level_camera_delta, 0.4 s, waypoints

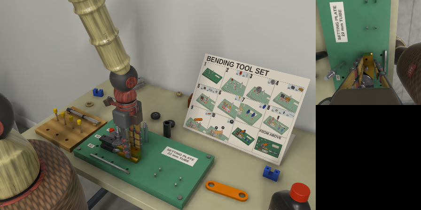R -109 680 759, 0 100 1, -54 1 -84, 30. Base. Camera 754, -2 55 83, 100 3 0

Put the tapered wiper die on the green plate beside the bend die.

R500499500500499501515 B500500500
